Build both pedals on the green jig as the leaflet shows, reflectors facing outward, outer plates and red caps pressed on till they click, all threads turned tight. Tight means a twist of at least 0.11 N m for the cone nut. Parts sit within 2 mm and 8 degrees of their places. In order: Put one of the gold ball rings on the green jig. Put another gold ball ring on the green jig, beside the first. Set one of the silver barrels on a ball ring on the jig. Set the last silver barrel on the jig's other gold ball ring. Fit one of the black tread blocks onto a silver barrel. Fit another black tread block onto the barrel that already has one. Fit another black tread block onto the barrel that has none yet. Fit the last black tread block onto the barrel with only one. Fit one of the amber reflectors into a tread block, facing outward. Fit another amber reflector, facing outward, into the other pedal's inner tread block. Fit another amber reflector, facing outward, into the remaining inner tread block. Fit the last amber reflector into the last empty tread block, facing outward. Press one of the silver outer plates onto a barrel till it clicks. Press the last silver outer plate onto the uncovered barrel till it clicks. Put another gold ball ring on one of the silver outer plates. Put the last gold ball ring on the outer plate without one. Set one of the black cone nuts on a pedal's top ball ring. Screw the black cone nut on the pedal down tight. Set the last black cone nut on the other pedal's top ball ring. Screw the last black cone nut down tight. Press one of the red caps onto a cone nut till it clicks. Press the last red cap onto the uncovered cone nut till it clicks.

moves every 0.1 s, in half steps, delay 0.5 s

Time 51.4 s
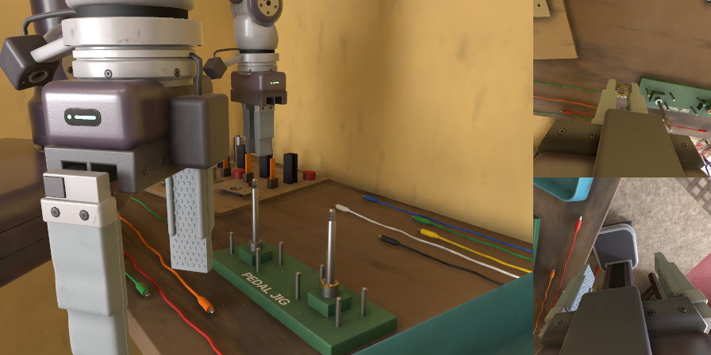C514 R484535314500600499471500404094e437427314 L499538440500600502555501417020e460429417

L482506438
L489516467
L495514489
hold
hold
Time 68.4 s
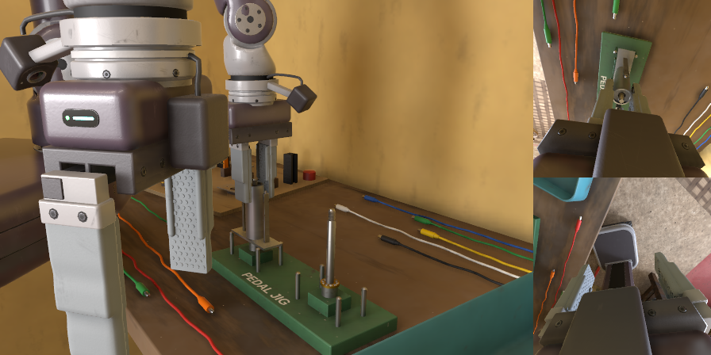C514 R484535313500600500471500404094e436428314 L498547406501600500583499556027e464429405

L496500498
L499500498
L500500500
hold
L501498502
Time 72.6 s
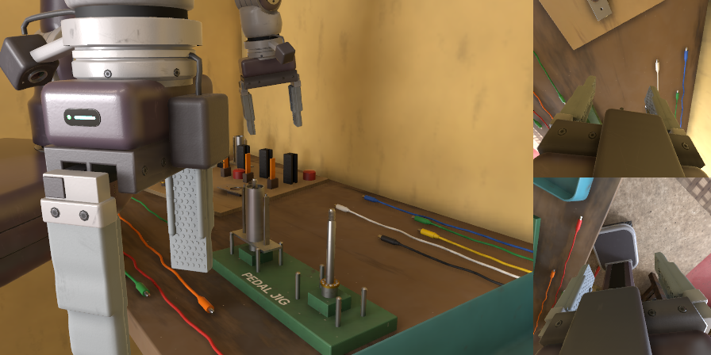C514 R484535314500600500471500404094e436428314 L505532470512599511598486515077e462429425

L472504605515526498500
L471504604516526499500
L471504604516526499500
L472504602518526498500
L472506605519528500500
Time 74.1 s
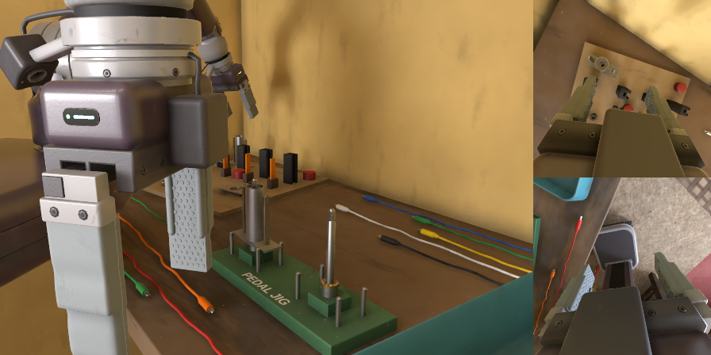C514 R484535314501600500471500404094e436428314 L485537555532589532578494438077e455461471

hold
hold
L499506498500504500500
L502512499501508502500
L503522498501512502500
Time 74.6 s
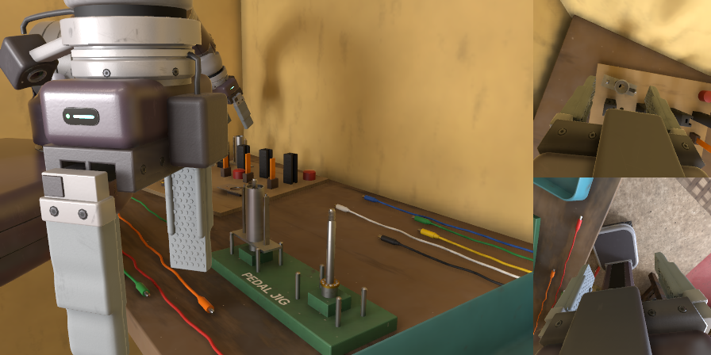C514 R484535314501600500471500404094e436428314 L483544566535586536572500430077e453475479

L505532497500516500500
L502540499
L499540498
L501530497
L501520497
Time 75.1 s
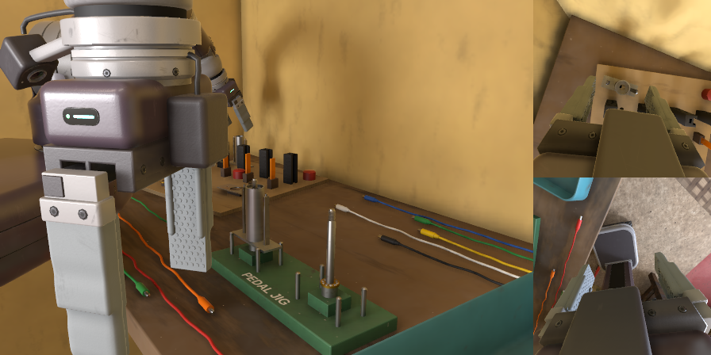C514 R484535314501600500471500404094e436428314 L483546566536587535569501428077e452477480

L501510497
hold
hold
L498498497500500500460
L498498497500500500460
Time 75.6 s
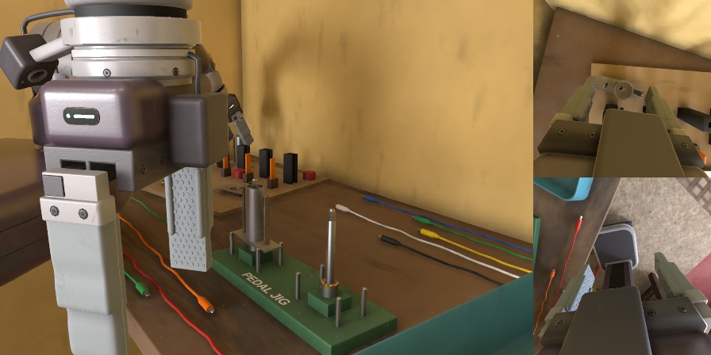C514 R484535314501600500471500404094e436428314 L483556566538587532565500424077e452485482

L499496498500500500460
L499496498500500500490
L501496497500500500490
L501496497500500500490
hold
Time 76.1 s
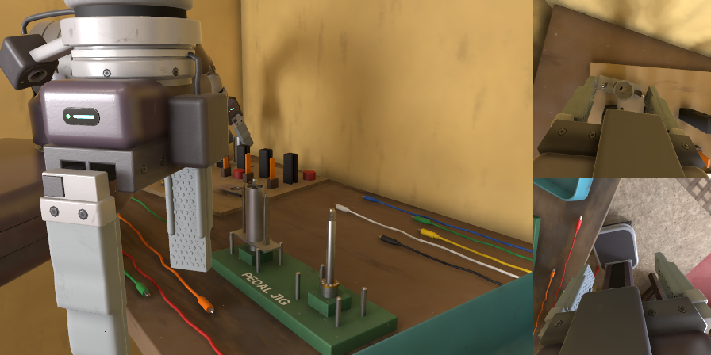C514 R484535314501600500471500404094e436428314 L483558566538587532565500424061e452486482

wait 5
L500494496
hold
hold
hold
L499480498
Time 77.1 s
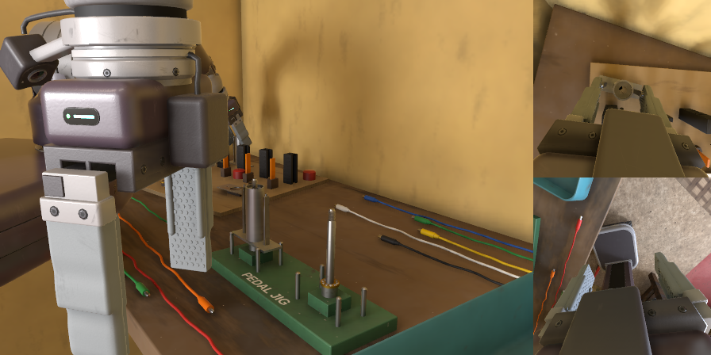C514 R484535314501600500471500404094e436428314 L483557566538587532565500424059e452486482

L501458497
L500428493
L500404486
L505394473500502500500
L509396459
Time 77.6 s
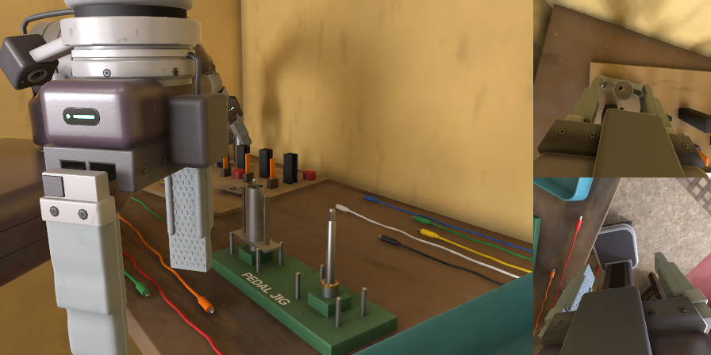C514 R484535314501600500471500404094e436428314 L483557566538587532565500424059e452485482

L516408438500502500500
L520426419
L522450403498502501500
L524470395
L528484390497504499500
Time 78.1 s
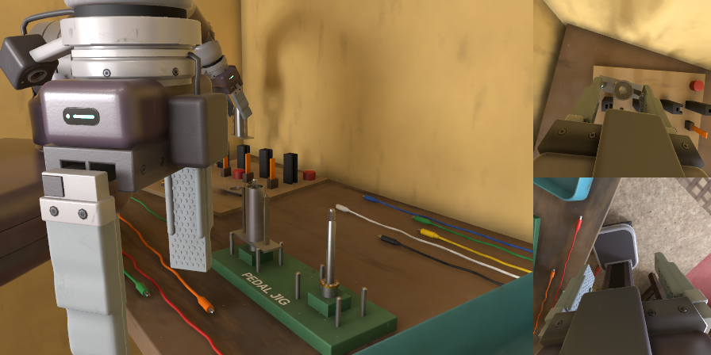C514 R484535314501600499471500404094e436428314 L484535562538587533564501423059e452471478

L527490389
Re500502500 L527492389e505446429
L529494388498504501500e503454430
L530494389e500462429
L528494390e498470428
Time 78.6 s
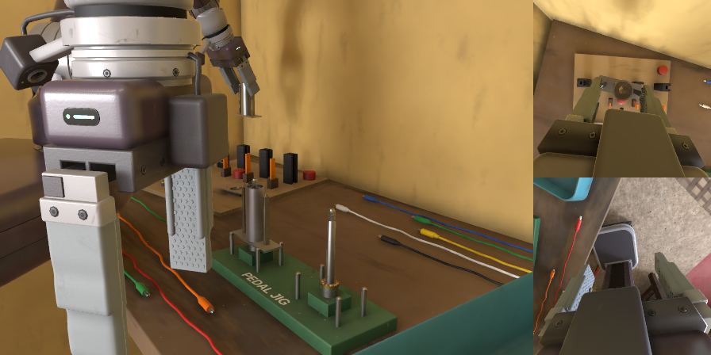C514 R484535314500600499471500404094e436428314 L490520539538586533564501423059e453447459

L528494390497502499500e494472430
L528494390497504499500e492476432
L528494390497504502500e490478435
Re502500499 L529494388495502503500e489480441
L528492390495502503500
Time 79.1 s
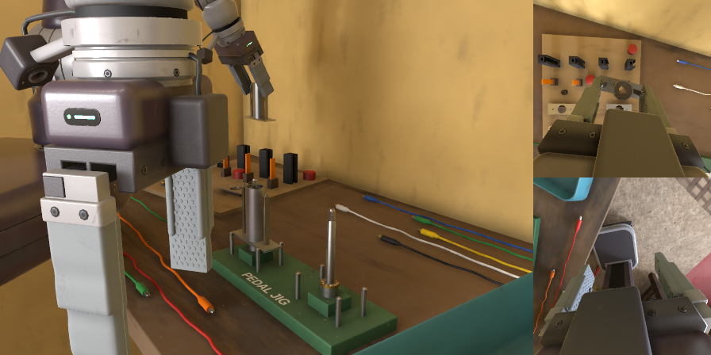C514 R484535314500600499471500404094e436429314 L498519509539586532562501422059e454433438

L527494389495504503500
L527494389
L527494389498504501500
L526494387
L523494386499502498500
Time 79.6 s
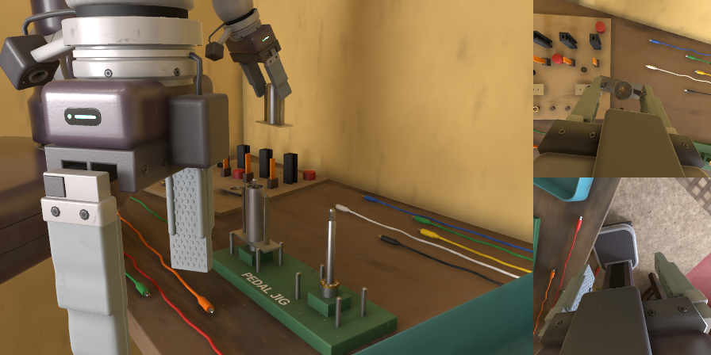C514 R484535314500600499471500404094e436428314 L507518479538587530561501421059e452426420

L521494387501502497500
L520496386500504496500
L518498385500504496500
L514498387
L511498387497504499500
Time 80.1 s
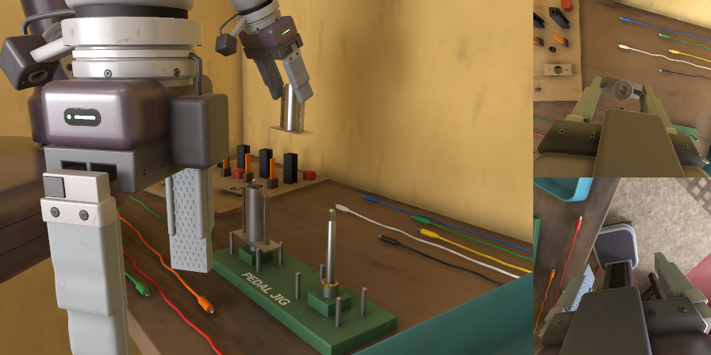C514 R484535314500600499471500404094e436428314 L514516450537588530559502420059e446423408

L507498387
L505498388497504499500
L503498387
L500500387498504501500
L498504388
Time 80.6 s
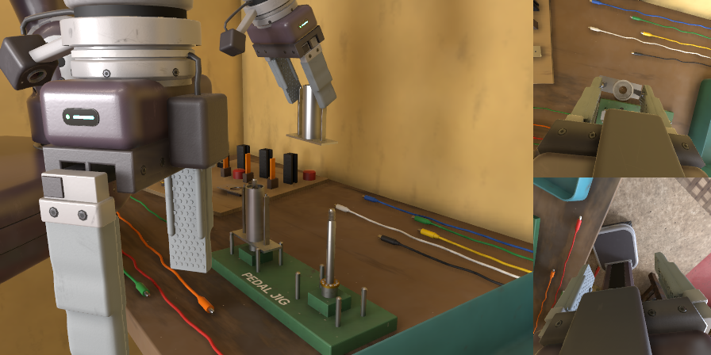C514 R484535314500600500471500404094e436428314 L519515420541586531558502419059e440425405

L497518393
L497532405
L497538438
L497536473
L499520494
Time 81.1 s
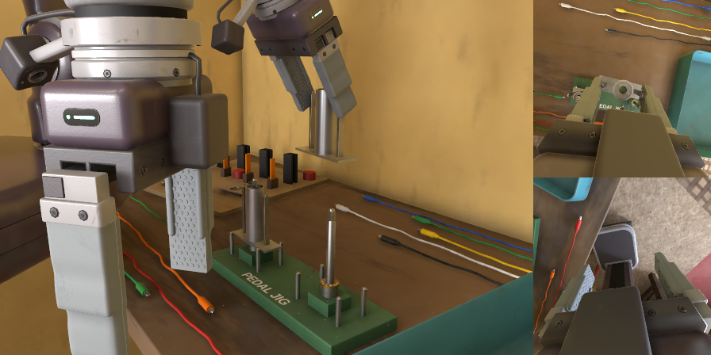C514 R484535314500600500471500404094e436428314 L520514389542586530556501417059e447425402

L497506499500502500500
hold
hold
hold
hold
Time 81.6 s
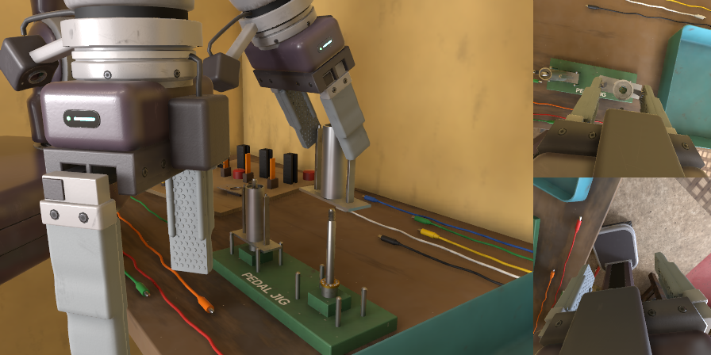C514 R484535313500600500471500404094e436428314 L520523372542586529556500417059e456429391

L498498504
hold
hold
L498498501
hold
hold
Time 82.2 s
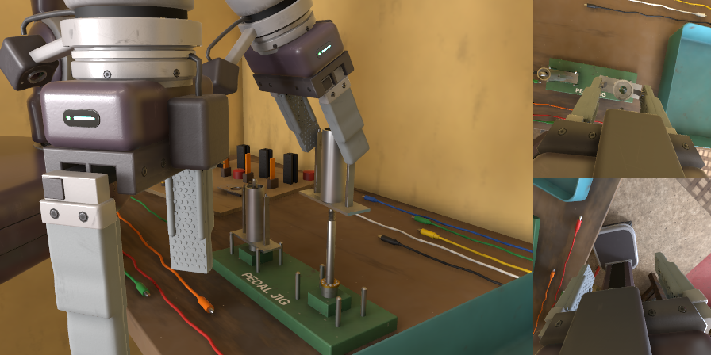C514 R484535313500600500471500404094e436428314 L520523372542586528555501417059e457429391

L497506499499500498500
L497514499498498497500
L497514499
Re500502500 L498510501e510498489
L498510501
L498510501
hold
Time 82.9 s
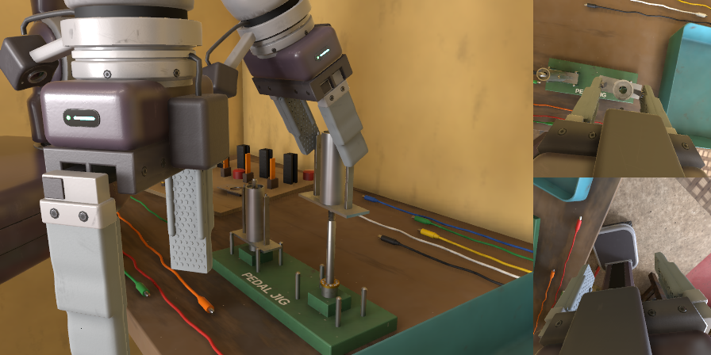C514 R484535314500600500471500404094e436428314 L520525373543586528556500417059e457429391

hold
hold
L498514501
L498530501
L498542501
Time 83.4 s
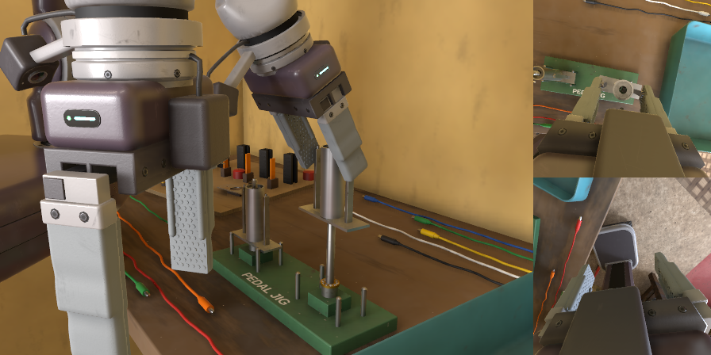C514 R484535313500600500471500404094e436429314 L520528373543586528556499417059e459430389

L498550501
L498554501
L498550501
L497540502
L497528502500500500500
L498518501
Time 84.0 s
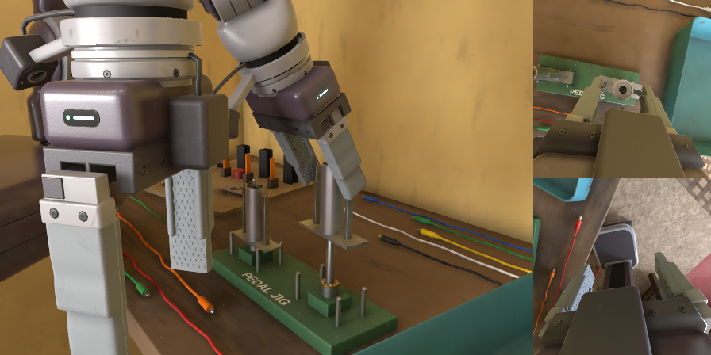C514 R484535313501600500471500404094e436429314 L520534373543586528556499417059e462432386

L498512501
L499512503
hold
hold
L499506503
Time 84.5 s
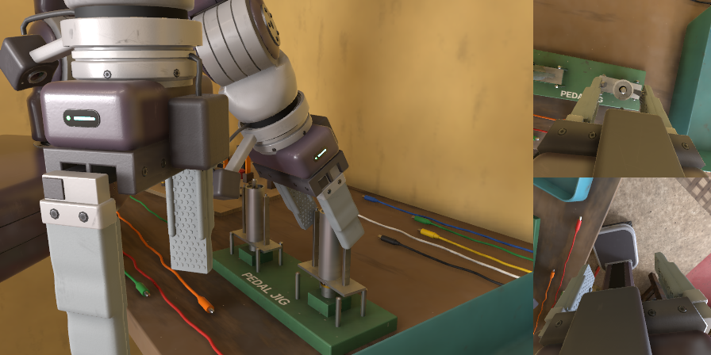C514 R484535313500600500471500404094e436429314 L520547373543586528556499417059e468439381

L499500503
hold
L501500502
hold
hold
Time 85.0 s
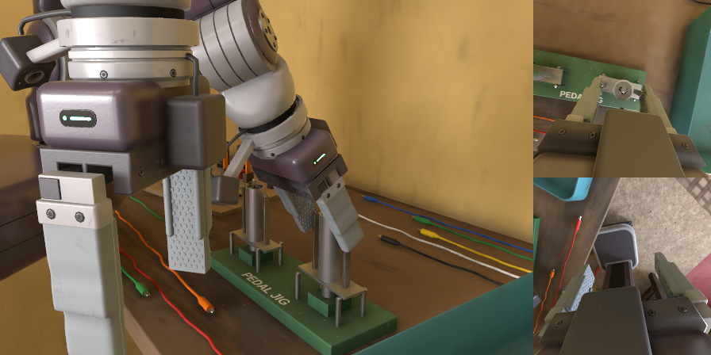C514 R484535313501600500471500404094e436429314 L520547372544585529556499417059e468440380

L500500504
hold
hold
L499502506
L498502504
L495502503
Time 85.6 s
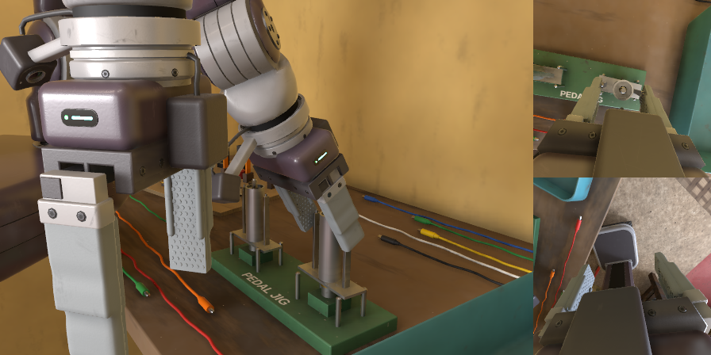C514 R484535313501600500471500404094e436429314 L520547372543586529556500417059e468439380

L497502502
L497502499
hold
L500502500
L502502499
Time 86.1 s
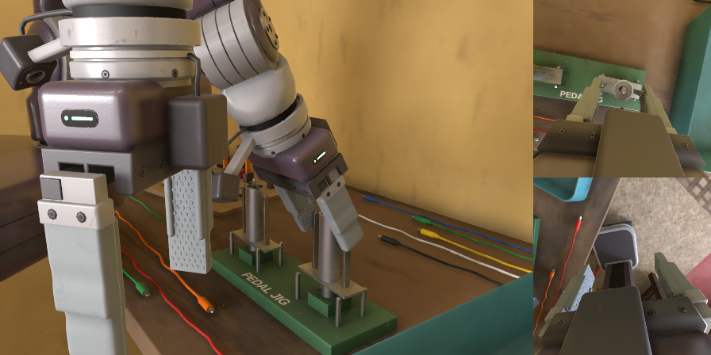C514 R484535313501600500471500404094e436429314 L520547372543586528556499417059e468439381

L503502501
L502502503
hold
L501502506
L500502507
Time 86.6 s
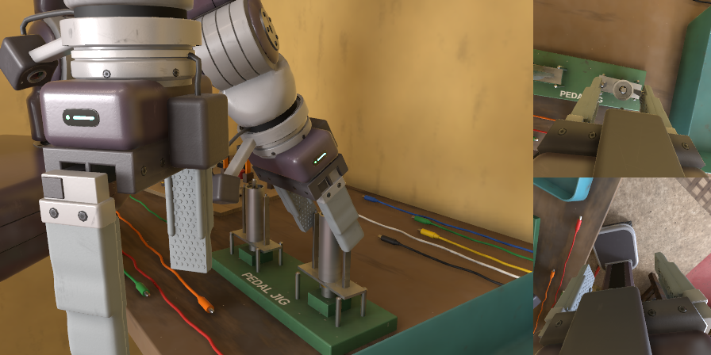C514 R484535314501600500471500404094e436429314 L520547372543586529556500417059e468439380

L499502506
hold
L498506504
L499508503
L499510503
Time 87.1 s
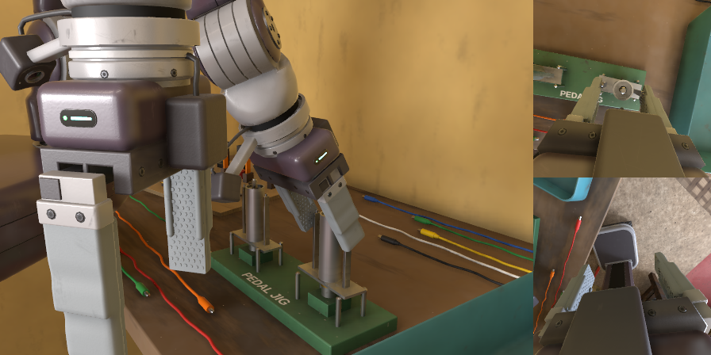C514 R484535313501600500471500404094e436429314 L520547372543586528556499417059e468439380

L499512503
hold
hold
L499502503
L499490503
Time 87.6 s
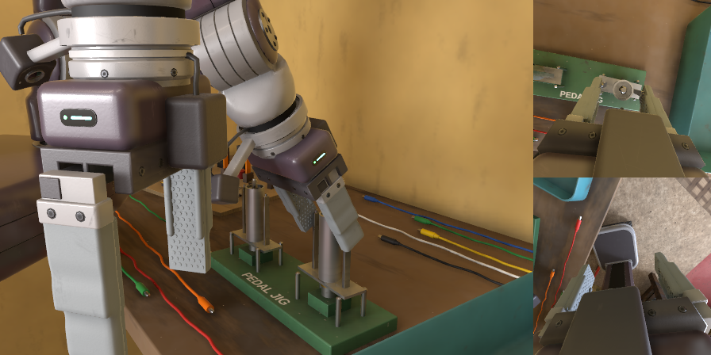C514 R484535313501600500471500404094e436429314 L520547372544585529556499417059e468440380

L499476503
L498464501
L497462502
L498462501502500499500
L500464500
L498466501
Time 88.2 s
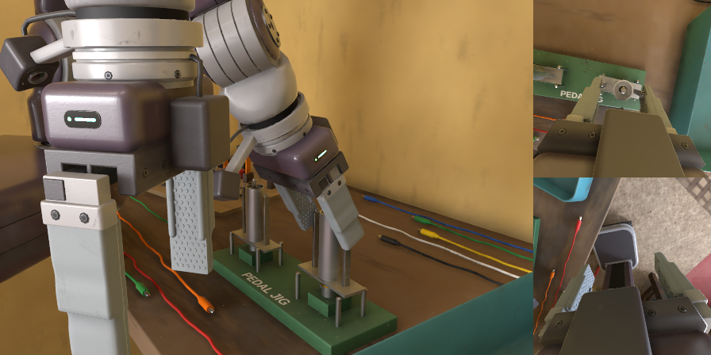C514 R485536313500600500471500404094e436429314 L520546372543586528556499417059e467439381

L498464501
L498464501
L498464501
L498464501
L497468499
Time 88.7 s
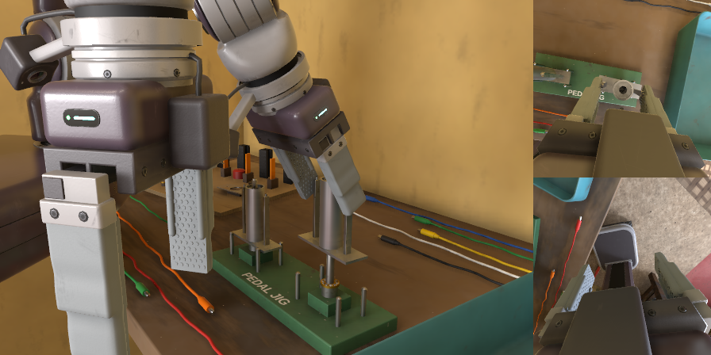C514 R484535313500600500471500404094e436429314 L520536373543586528556499417059e463434385

L497474499
L500484500
L500494500
hold
hold
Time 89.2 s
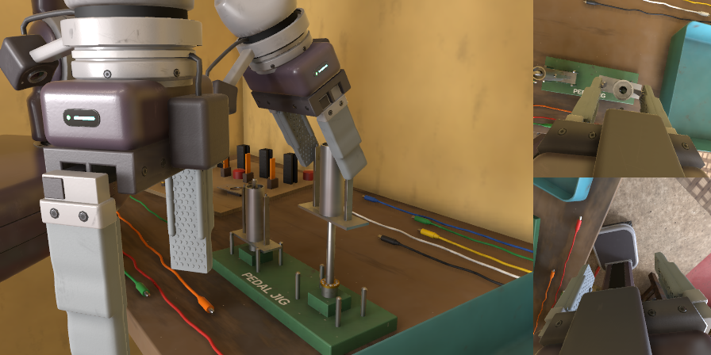C514 R484535314500600500471500404094e436429314 L520527373543586528556499417059e459430389

L498500501500496500500
L498502501500494500500
L499504498499494498500
L499508498499494498500
L498508501
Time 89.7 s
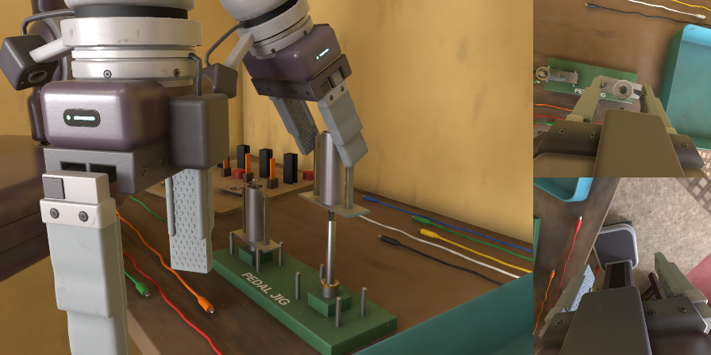C514 R484535314500600500471500404094e436429314 L520524373543586529556499417059e457429390

L498508501
L498508501
L498508501
hold
hold
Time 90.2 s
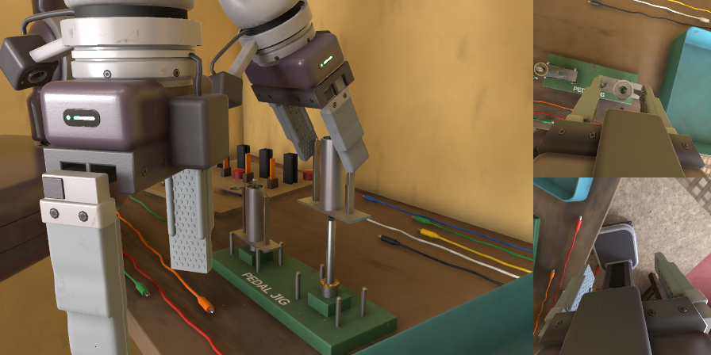C514 R484535313500600500471500404094e436429314 L520526372542586530560499420059e459430389

hold
L498514501
L498530501
L498542501
L498548501
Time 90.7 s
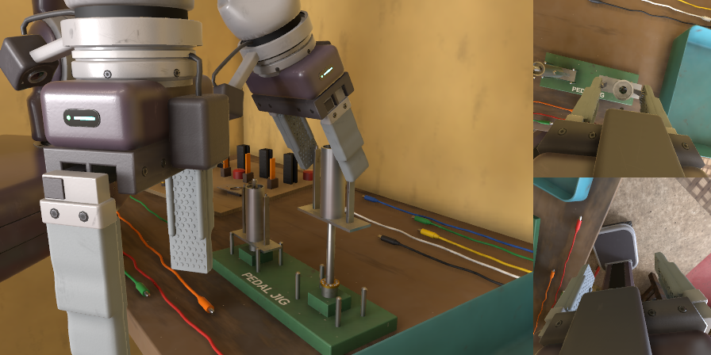C514 R484535313500600500471500404094e436429314 L520528373542586530560499420059e460430388

L498554501
L498552501
Re500502500 L498540501e522518479
L498528501
L498518501
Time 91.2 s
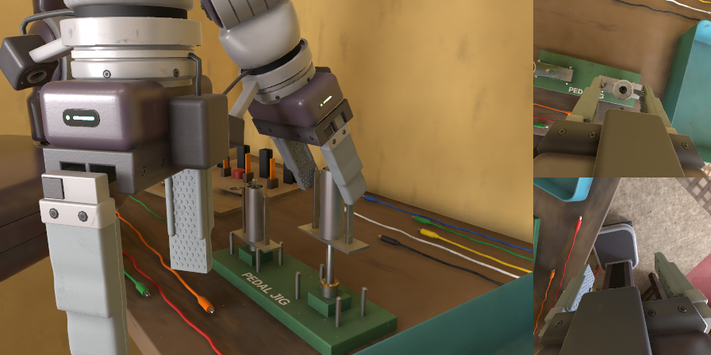C514 R484535313501600500471500404094e436429314 L520536373542586530560499420059e463433385

L498512501
L499508503
hold
hold
L498502501500500500515
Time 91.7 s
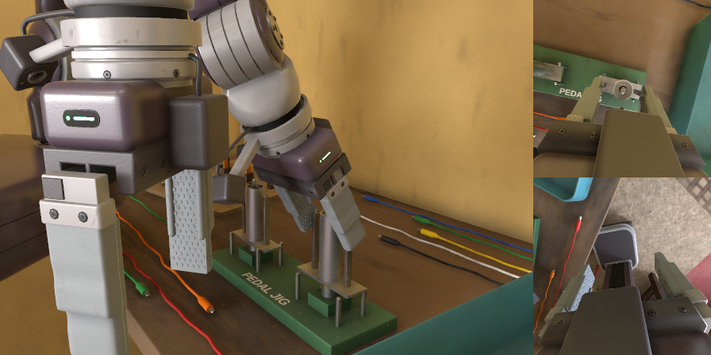C514 R484535313500600500471500404094e436429314 L520547372542586530560499420059e469439379

hold
hold
hold
hold
hold
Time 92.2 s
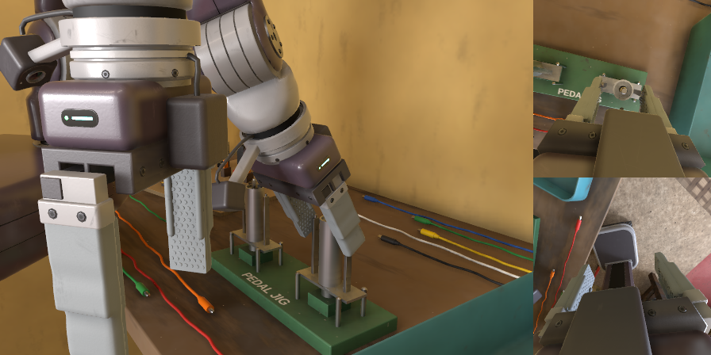C514 R484535313501600500471500404094e436429314 L520548372542586530560499420059e470440379

L498482501
L500464500
L500442500
L500426507
L497434537498498504500
L495454571496498505466
L496476592494498506500
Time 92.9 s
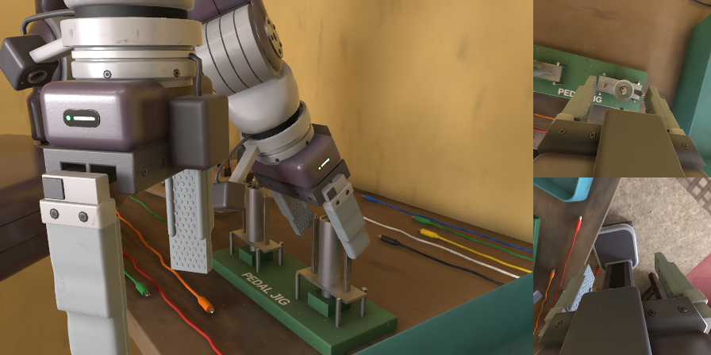C514 R484535313500600500471500404094e436429314 L520547373542586530560499420074e469440379

L496492602495496508500
L497502604497494511500
L494506603497494514500
L494506603496494517500
L492506604495494518500
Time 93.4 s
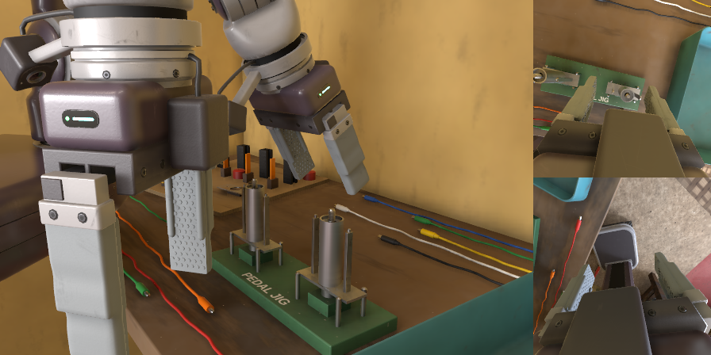C514 R484535313500600500471500404094e436429314 L520532380540587528560498420074e460430391

L494506603494496513500
L495506605493496507500
L497506604493496504500
L498506605494498501500
L498506605497498499500
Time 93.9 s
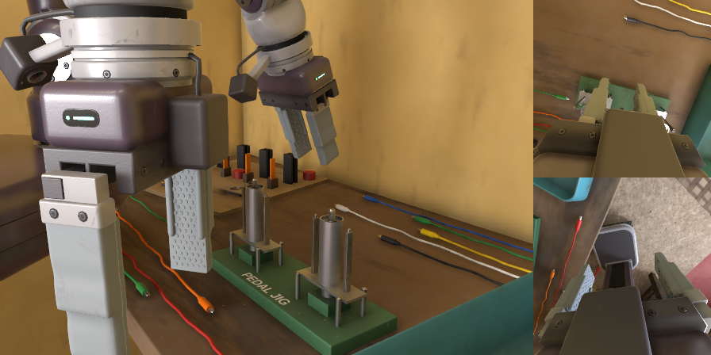C514 R484535314501600500471500404094e436429314 L519533409528593525564501423040e459426402

L498506605501496497500
L496506606501496497500
L496504606500496500500
L496506606499496503500
L495508605499496506500
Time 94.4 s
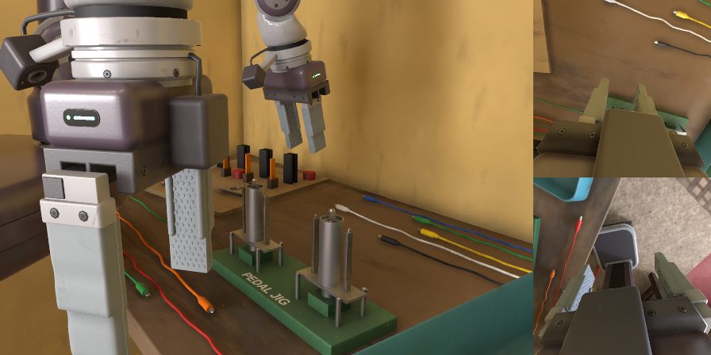C514 R484535314501600500471500404094e435429314 L518535437520596517565499424040e465426413

L495508605497496507500
L495508605497496507500
L495508605497496507500
L494508603497496507500
L494510603497496507500
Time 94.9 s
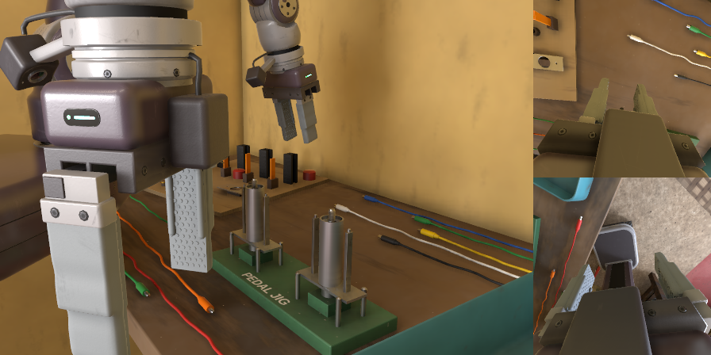C514 R484535314501600500471500404094e436429314 L517537465520597515567497426040e469430428

L496514602497498507500
L495522598497498507500
L495528586499496506500
L497532556
L497530525
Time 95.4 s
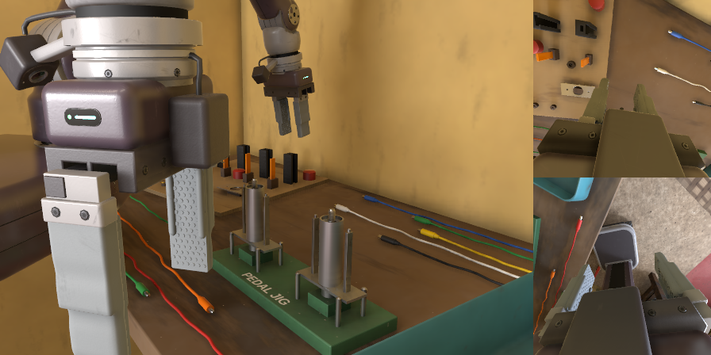C514 R484535314501600500471500404094e435429314 L516539491514598511570498428040e474441446

L498518504501500502500
hold
hold
hold
hold
